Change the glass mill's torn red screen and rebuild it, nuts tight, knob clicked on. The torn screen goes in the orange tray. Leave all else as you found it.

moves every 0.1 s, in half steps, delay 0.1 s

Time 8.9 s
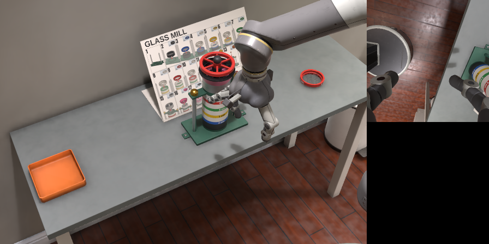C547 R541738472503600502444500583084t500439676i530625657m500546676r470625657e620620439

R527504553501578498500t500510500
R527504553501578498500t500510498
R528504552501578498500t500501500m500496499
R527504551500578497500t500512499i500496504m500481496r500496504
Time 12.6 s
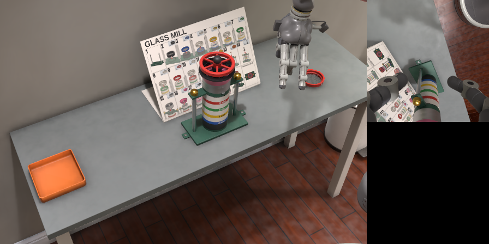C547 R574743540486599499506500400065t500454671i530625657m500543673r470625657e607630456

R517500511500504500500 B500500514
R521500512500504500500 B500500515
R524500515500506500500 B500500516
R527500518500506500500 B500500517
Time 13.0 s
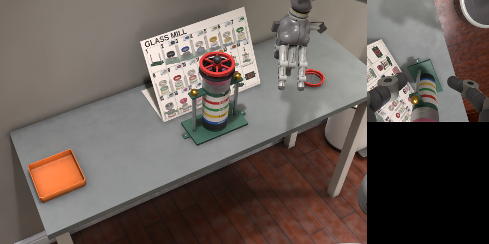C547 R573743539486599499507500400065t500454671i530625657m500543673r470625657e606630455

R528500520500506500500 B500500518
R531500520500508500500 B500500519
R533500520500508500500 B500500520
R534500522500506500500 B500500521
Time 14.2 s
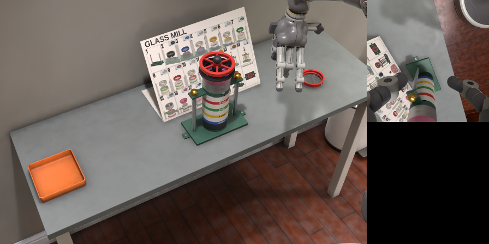C547 R571743538486599499509500400065t500454671i530625657m500543673r470625657e601632452

R541500529500510500500 B500500523
R542500529500510500500 B500500523
R540500526500510500500 B500500523
R541500526500508500500 B500500522
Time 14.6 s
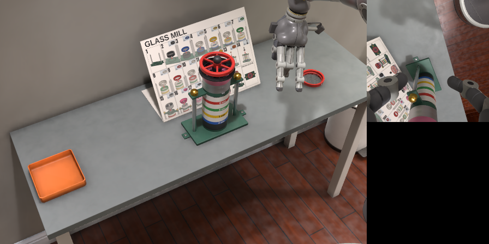C547 R571743538486599498508500400065t500454671i530625657m500543673r470625657e599632452

R540500527502508499500 B500500522
R540498527502510499500 B500500521
R537498524500508500500 B500500520
R537500525500508500500 B500500518
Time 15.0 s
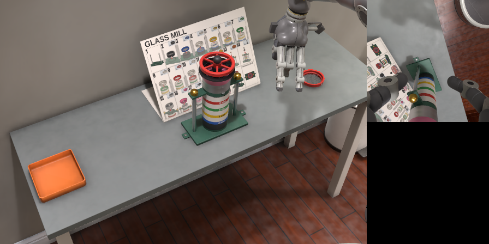C547 R571743538486599499508500400065t500454671i530625657m500543673r470625657e598633451

R536502524500508500500 B500500517
R534500523500508500500 B500500517
R531500520500506500500 B500500516
R529500519500506500500 B500500514
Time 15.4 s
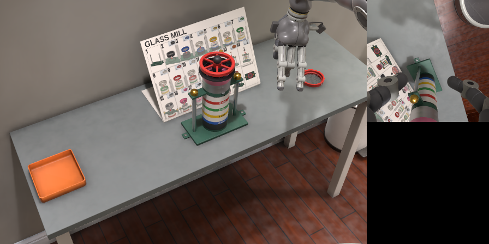C547 R572743539486599499507500400065t500454671i530625657m500543673r470625657e597634451

R528500518500506500500 B500500512
R525500517500506500500 B500500511
R522500514500506500500 B500500510
R519500513500504500500 B500500508
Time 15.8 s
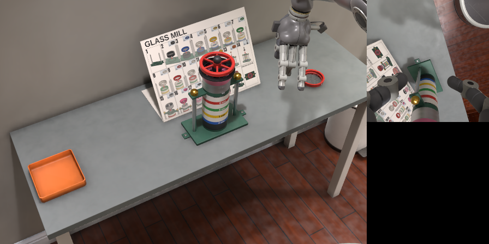C547 R573743539486599499506500400065t500454671i530625657m500543673r470625657e596634451

R518500512500504500500e510498509 B500500506
R515500509500504500500 B500500505
R511498506
R509498505502502499500
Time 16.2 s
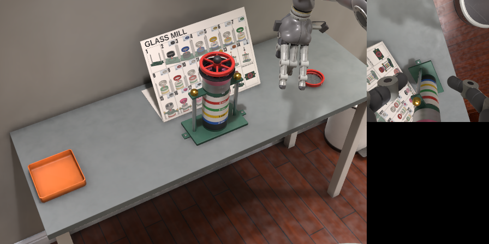C547 R575743540486599499505500400065t500454671i530625657m500543673r470625657e597634452

R509500505
R507500501 B501500500
R506500500
R504500498 B503500500
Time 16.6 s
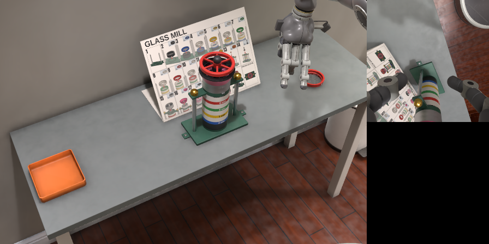C547 R576743541486599500505500400065t500454671i530625657m500543673r470625657e597634452

R506500498 B504500500
R506500498 B504500500
R508500494 B505500500
R510500494 B506500500
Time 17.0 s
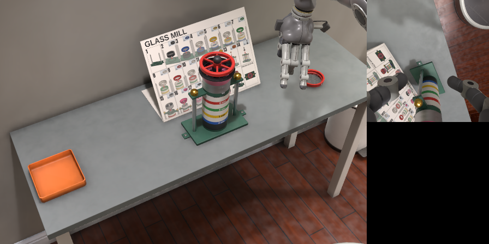C547 R576743541486599500505500400065t500454671i530625657m500543673r470625657e596633452

R510500494 B506500500
R512500493 B507500500
R514498492 B508500500
R514500492 B508500500
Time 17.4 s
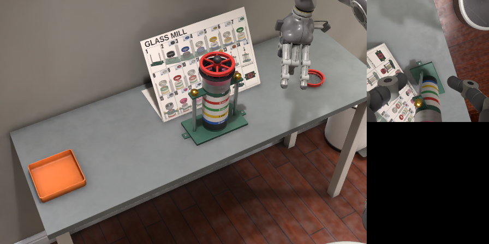C547 R576743541486599500505500400065t500454671i530625657m500543673r470625657e595632453

R514502492 B509500500
R518500492 B510500500
R518498492 B510500500
R520500490 B511500500
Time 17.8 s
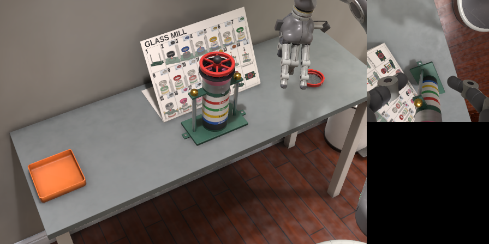C547 R576743541486599500505501400065t500454671i530625657m500543673r470625657e594631453

R521500487 B512500500
R519500488 B512500500
R521500489 B512500500
R523500488 B513500500
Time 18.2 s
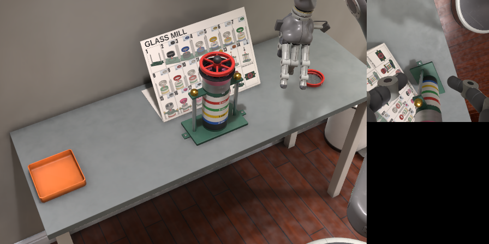C547 R576743541486599500505501400065t500454671i530625657m500543673r470625657e592628454

R522500486 B514500500
R522500486 B514500500
R525500487 B515500501
R527498487 B515500501
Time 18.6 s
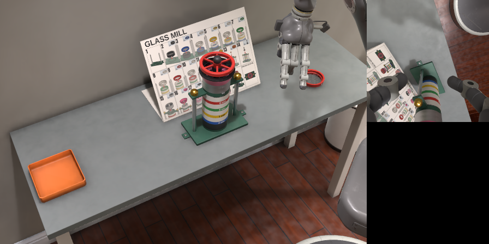C547 R576744541486599500505500400065t500454671i530625657m500543673r470625657e590626455

R524500486 B515500500
R526500485 B516500500
R529500486 B516500500
R527500487 B516500500
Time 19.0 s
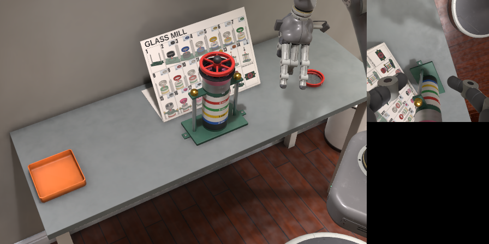C547 R575743541486599500505501400065t500454671i530625657m500543673r470625657e587624457

R530500483 B516500500
R528498484 B517500500
R528500484 B517500500
R529500486 B517500500
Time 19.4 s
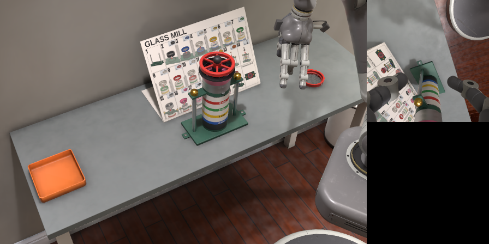C547 R575743541486599500505501400065t500454671i530625657m500543673r470625657e585622458

R530500483 B517500500
R528500484 B517500500
R528500484 B517500500
R528500484 B517500500
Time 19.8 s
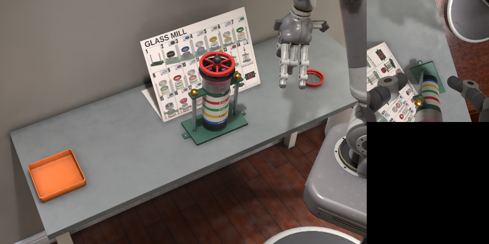C547 R575743541486599500505501400065t500454671i530625657m500543673r470625657e583620459

R530500483 B517500500
R530500483 B517500501
R528500484 B516500501
R527500487 B516500500
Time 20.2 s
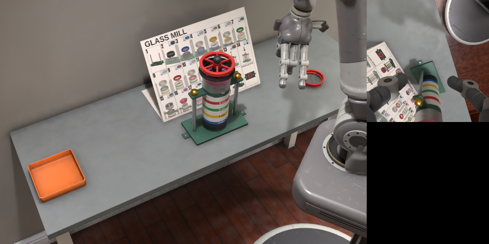C547 R575743541486599500505501400065t500454671i530625657m500543673r470625657e582618461

R529500486 B517500500
R528500484 B516500500
R526500485 B516500500
R528498484 B516500500
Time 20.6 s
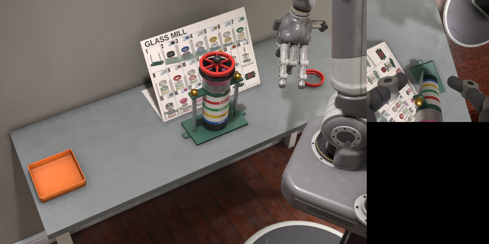C547 R574743541486599500505501400065t500454671i530625657m500543673r470625657e581616462

R525500487 B515500500
R523500488 B514500500
R526500485 B514500500
R524500486 B514500500
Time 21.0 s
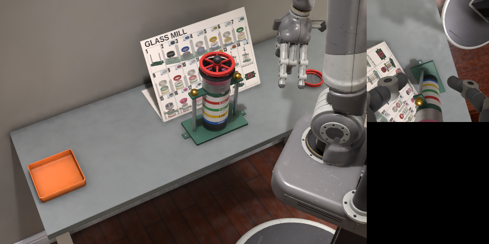C547 R574743541486599500505500400065t500454671i530625657m500543673r470625657e581615463

R521500489 B514500500
R521500489 B514500500
R523500488 B513500500
R521500489 B512500500
